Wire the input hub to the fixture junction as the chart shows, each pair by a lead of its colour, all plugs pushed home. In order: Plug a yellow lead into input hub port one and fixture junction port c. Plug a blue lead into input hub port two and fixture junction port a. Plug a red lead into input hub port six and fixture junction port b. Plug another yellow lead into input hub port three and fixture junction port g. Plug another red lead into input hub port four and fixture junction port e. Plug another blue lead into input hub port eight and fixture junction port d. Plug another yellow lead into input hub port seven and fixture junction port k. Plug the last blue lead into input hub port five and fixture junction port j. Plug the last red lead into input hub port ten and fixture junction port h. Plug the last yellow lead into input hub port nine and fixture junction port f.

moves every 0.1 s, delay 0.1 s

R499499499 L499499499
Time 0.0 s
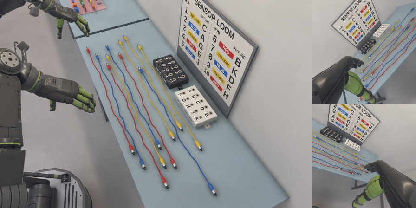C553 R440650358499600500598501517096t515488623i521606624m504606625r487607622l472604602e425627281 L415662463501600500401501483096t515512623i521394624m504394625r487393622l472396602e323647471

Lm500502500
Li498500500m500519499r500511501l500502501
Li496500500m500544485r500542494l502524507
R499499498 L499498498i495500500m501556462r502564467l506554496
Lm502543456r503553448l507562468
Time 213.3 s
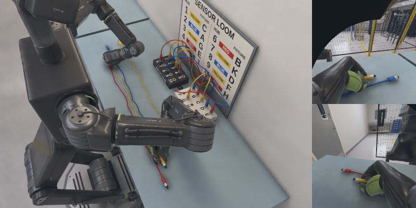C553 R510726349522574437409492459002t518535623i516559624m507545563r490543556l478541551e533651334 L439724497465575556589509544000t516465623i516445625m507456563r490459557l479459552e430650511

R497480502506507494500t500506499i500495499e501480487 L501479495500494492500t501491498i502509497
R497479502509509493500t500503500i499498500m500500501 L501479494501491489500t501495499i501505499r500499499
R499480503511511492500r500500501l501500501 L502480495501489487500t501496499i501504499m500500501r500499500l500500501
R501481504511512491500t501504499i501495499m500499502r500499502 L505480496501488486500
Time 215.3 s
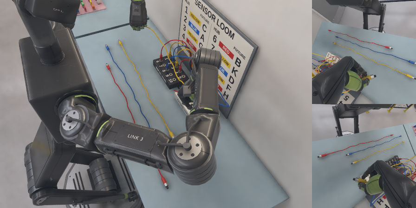C553 R544672374543588478431547555002t518535624i516560625m507544565r490542558l478541552e522620302 L488670494511586549504450587000t517465624i516444626m507456565r490457557l478459552e417626512

R544486513510510491500t501510497i501490497e502499505 L547487511501490486500t501488496i502512495m500499498e521495496
R543487514511511490500t501511496i502489496m500501498l500500499 L546488509501490486500t501487496i502514495e521495495
R539488515511511490500t501512496i502487496r500500499 L545489507501490486500t501486495i502513495r500499499e521494494
R530492523509509492500 L544492498501491488500
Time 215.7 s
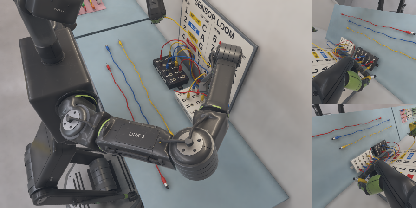C553 R563666381551584484449545573001t519536624i516560625m507545563r490543557l478541551e524619304 L509664498519583552480451585000t517465624i516445626m507455563r489457557l478459551e427624509

R519497532506506494500 L542497485501494491500
R501508533505503497500 L529509474500497493500
R482521529507501499500 L512521466497499494500
R473528517511501500500t500511496i502489496 L496527468493499491500
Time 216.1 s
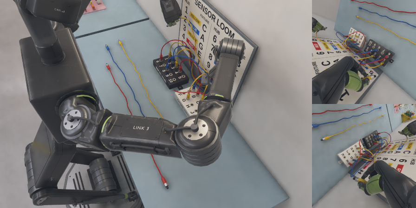C553 R566670394554583488455540580001t520536624i516559625m507545563r490543556l478541551e527620311 L522668488525582552470455584000t517465624i516445626m507455563r490457556l478459551e436625507

R472529504516501500500 L486528476490499488500t501488496i502512495
R477530498518501500500 L483529483488499487500t502489497i502511496e469523513
R482533497519501501500 L486532487487499486500t501491497i501510496e468525511
R488537497518501502500 L490536493487499487500t501492497i501508497e471526508
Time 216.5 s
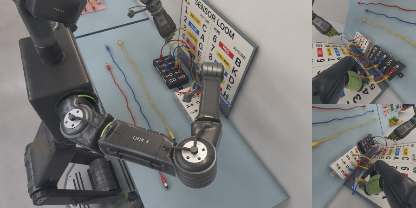C553 R556684396554584509457518589001t520536624i516560625m507545563r490543556l478541551e524631299 L517681479540583539462477589000t517465624i516445625m507455563r490457556l478459551e423634512

R493538498516501501500t499509497i501490496 L493538497488499488500e475523505
R495536498514501501500t499508498i501491497 L495536499491499490500e480522504
R497532497511501501500t499504499i501496499 L496532499493499492500t501494498i501506498e487517502
R498526498507500500500m500499501e498512496 L497526499495499494500t500494499m500501501r500501501e493512500
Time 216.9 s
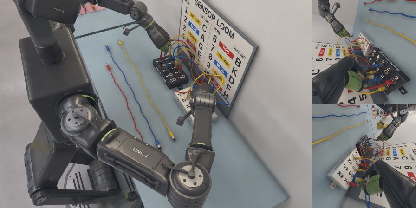C553 R554700396553581525459499591002t519535624i516560625m507545563r490543556l478541551e521641292 L516697478552581528458496591001t517465624i516445625m507455563r490457556l478459551e414643514

R498522498504500500500m500499502r500500501l501500501 L497522499l501500501
R498517499 L498516500499500499500m499501502
R499513500i500494498 L499513499i501505498r500500501
R499507500 L499507499
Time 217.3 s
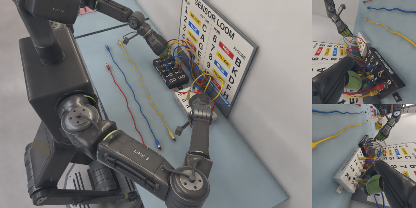C553 R553708396553580528459495591002t519535624i516560625m507544564r490543557l479541552e521644292 L516705478553580526457499590000t517466624i516445625m506456565r490458557l478459552e414647514

L499502499
R499499499
hold
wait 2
R497501500496499497500 L498502497503500501500
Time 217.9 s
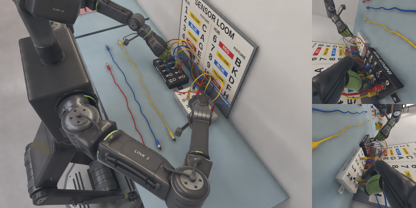C553 R553709396553580528459495591002t519535624i516560625m507544565r490543557l479541552e521645292 L516706478553581526457499591000t517465624i516444625m506456565r490458558l478459552e414647514

R496503499492499496500 L496504496505501502500
R497503499494500497500 L496503497504501501500
R498503500 L497503499
R499503500 L498503499
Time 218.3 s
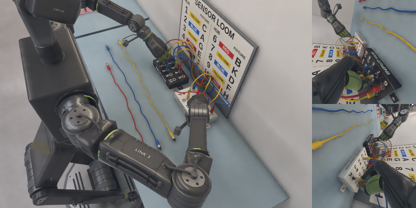C553 R553710395556580522458504591002t519535624i516560625m507544565r490543557l479541552e522645294 L515708478552580530458494591000t517465624i516444625m506456565r490458558l478459552e415647514

R500502500 L499502500
R501501500 L501501501
R502500501 L503500501
R503500501 L503500501
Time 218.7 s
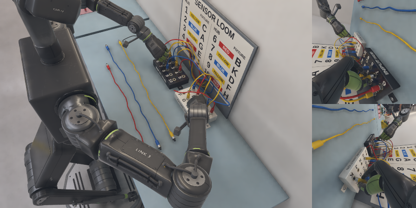C553 R553711395556580522458504591002t519535624i516560625m507544565r490543557l479541552e523645294 L515709478552580530458494591000t517465624i516444625m506456565r490458558l478459552e415647514

R502500500500500499500 L502500501
R498501498502500495500 L498501499502500495500
R493501497504500490500 L494501497505500490500
R491502496505499488500t499506498 L490502496506500488500t501493498i501506499
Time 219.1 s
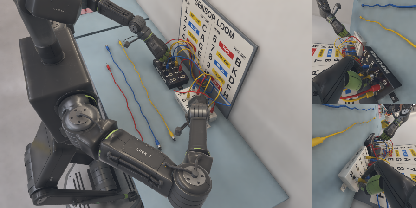C553 R554712396560577523459505591002t519535624i516560625m507544565r490543557l479541552e521648292 L516709478556577531458494590000t517465624i516444625m506456565r490458558l478459552e413649514

R492503495505500489500t499508498i501493498 L491502496505500489500t499495498i501506498
R495503497503500493500t499509497i501491497m500501499r500500499l500500499 L495501497503500493500t499496498i501506498m500500499r500500499
Rt500510497i502490497 Lt498500501i500500501m500501509r500502508l500502507
Rt500511496i502488496
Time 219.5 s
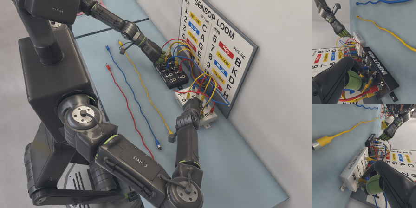C553 R551712395569567528459505591001t519536624i516560625m507545564r490543557l478541552e518654289 L513710477565567536457494590000t516461623i517450624m506456565r490458558l478459552e409652513

Rt500513496i502487496m500500499 Li500500501
Lt500496500
Lt500496500r500500501l501500501
Rr499501499 Li500501500
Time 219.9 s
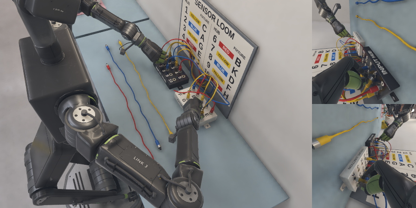C553 R552712395569567528459505591001t519536624i516560625m507545563r490543556l478541551e518654289 L514710477565567536457494590000t515461624i517448626m506457574r490460566l478461559e409652513

Lt500495498i501507498r500500499l501500500
Lt500496498i501507498m500500498r500500497l500500498
Lt500495498i501507498m500500497
Lt500495499m500500497r500500497l500500497
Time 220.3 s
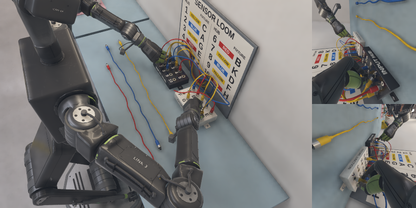C553 R552712395569567528459505591001t519536624i516560625m507545563r490543556l478541551e518654289 L514710477565567536457494590000t515460624i517449625m506457573r490460564l479461558e409652513

R499503499e499506500 Lm500500497r500499497
Ll500499498
Lt500495498i500504499m500499498
Li500503499
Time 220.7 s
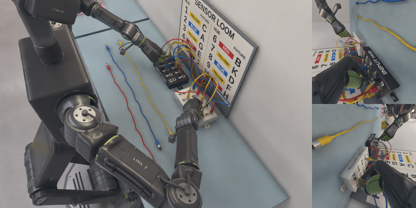C553 R551712395569566528459505591001t518536624i516560625m507545563r490543556l478541551e518655289 L513710477565567536457494590000t515461625i517450625m506457569r490459561l478460556e409652513

R500499500500500500500
hold
Li501503499
R499500499
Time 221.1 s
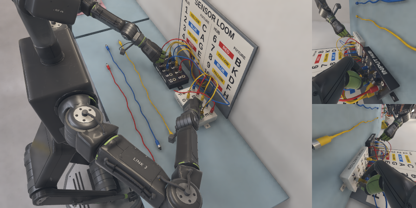C553 R552712395569566528459505591001t518536624i516560625m507545563r490543556l478541551e518655289 L514710477565567536457494590000t515461624i517450625m506456569r490459561l478460555e409652513

hold
Rt502511496i502489496 Lt500496499i500501500
Rt501512496i502487496 Lm500501501r500500501
Ll501501501
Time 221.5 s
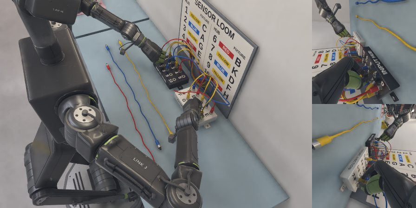C553 R551712395569566528459505591001t519536624i516560625m507545563r490543556l478541551e518655289 L514710477565567536457494590000t515461624i517450625m506456569r490459561l478460555e409652513

Rt501518493i503482493 Lt500495498i501503498l501500500
Rt503528487i506473487 Lr500500499
R500503499 Li501504499m500499499r500500499
R500508497500500499500t503529486i506472486e497510499 Lt500497499
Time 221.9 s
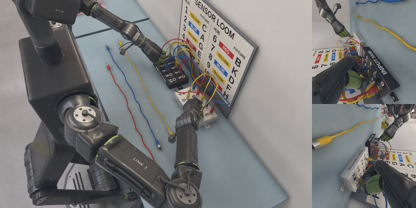C553 R551712395569566528458505591000t519537624i516559625m507545563r490543556l478541551e518656289 L514710477565567536457494590000t515459624i518448625m506457569r490459561l479460556e409652513

R501512496e495513496 Li500504499
R502514495500500500500t503528487
R503514494
R504511495 Lt500497499i500501500
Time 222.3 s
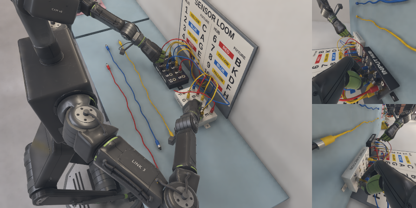C553 R551715395570565530458504591000t519539623i516559625m507545563r490543556l478541551e516659288 L513710477566567536457494590000t515461624i517450625m506456568r490459561l479460555e409652513

Lm500501501
Rt500526488 Lr500500501l500500501
Lt501496498i501502499l500501500
Lm500500499r499500500
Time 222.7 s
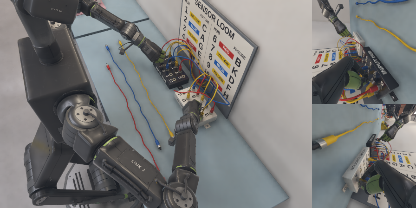C553 R551715395570564530457504590000t519539623i516559625m507545563r490543556l478541551e516659288 L513710477566567536457494590000t514461624i517449625m506457569r490459561l479460556e409652513

R503509496t500522490i505475489 L500498499i500501499r500500499
R502506497499501501500t500518492i504478491 L498495498500499500500t500500499i499495501m500500501r500500501l500500501
R501503498499500500500t500511496i503487495e498506499 L497492497500496501500t500505500i498486502m500500504r500500502l500500502
R500501499500500500500t500502499i500497499 L498491496499490503500t500507500i498484502m500500506r500499503l501501503
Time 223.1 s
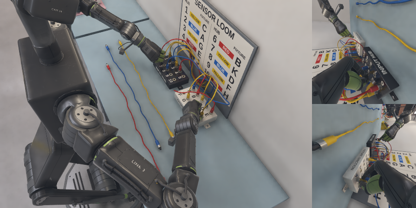C553 R551715395570565530458503591000t518539623i516559625m507545563r490543556l478541551e516660287 L512709477565567537456494589000t515463623i518450625m506457569r490459562l478461556e408652513

R499500499500500500500t500499500i499501500 L499492496498485504500i498485502r500500502
R499499499t500497500i499503500 L502492498497483503500i498491500r500500502l500500502
R499498499t500493500i500505500m500500502r500499501l500499501e498504499 L503492501497482503500t500501500i499494499
R499497499t498490501i499506500r500500503l501498503e497505498 L504492502497482504500t500499500i499496499r500501501
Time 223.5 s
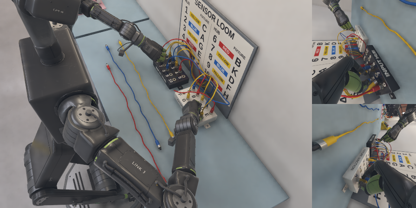C553 R551715394570565530457504590002t518537623i515562625m507545563r490543556l478541551e515661287 L512706477552571547437494578006t514469624i516439628m506457574r490459565l479461559e412655513

R497496498t498492501i500505500m500499507r500499505l501498505e496505497 L505492503498482504500t500499501r500501501
R494493497t498496501i500501500m500499504r501497505l500500504 L506493504498482504500i500501499l501500500
R491489496m499499507r500498505l500500503 L506495504498483504500
R486483494t499500500i500498500m499500505r500499504 L505496504498483504500
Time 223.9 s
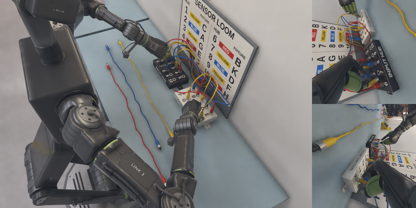C553 R550713394570565530457504590012t516528624i515567625m507544568r490541561l478540556e513662285 L514703479533576556419493558006t515468624i515437626m506456575r490460566l479461559e421657512

R485483494t499500500m499500505r500501503l500500502 L504497504498483503500t500499500
R491490496m500500502r500500502 L504498504498482503500
Rm500500502r500500502l501500502 L504499504497483504500
Rm500500501l501500501 L504500506498487503500
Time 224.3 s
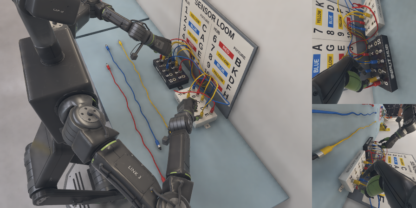C553 R545707392570565530457504590011t515528624i515566625m506543573r490541565l478540558e512660282 L516703481513580559407490535005t515467625i515438626m506456575r490460566l479461559e430658510

Rl501500501 L503500505499492502500
Rl500499501 L501499502500496501500
hold
hold
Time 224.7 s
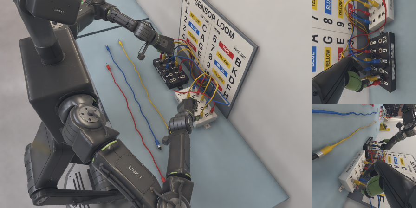C553 R545708392570565530457504590011t515528624i515566625m506543574r490541566l479539559e512660283 L517703482505581558404488525005t515467624i515438626m506456575r490460566l479461559e432658509

hold
hold
hold
R499499501 L498500501
hold
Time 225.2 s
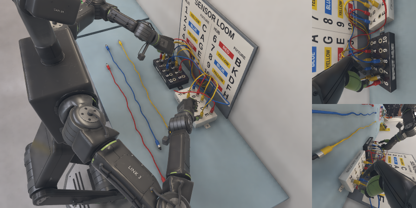C553 R545708392570565530457504590011t515528624i515566625m506543574r490541566l478539560e512660283 L517703483505581559404488525005t515467625i515438626m506456575r490460566l479461559e432658509

hold
R499499500 L499499500
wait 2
L500500503
L501501506499500499500
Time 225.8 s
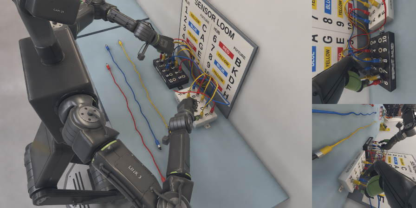C553 R545708392570565530457504590011t515528624i515566625m506543574r490541566l478539560e512660283 L517703483505581559404488525005t515467624i515438626m506456575r490460566l479461559e432658509

L501501508
L499502510
L498503510i500501500
L498503509
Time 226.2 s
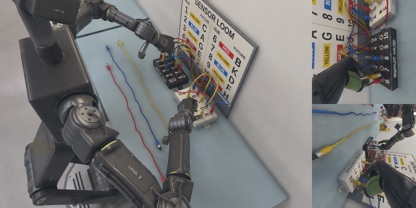C553 R545708392570565530457504590011t515528624i515566625m506543574r490541566l478539560e512660283 L517704487505581558404489525004t515467624i515438626m506456575r490460566l479461559e429659510

L498502506i500501499
Lt500501500
hold
Lt500497500i500503500
Lt500496500
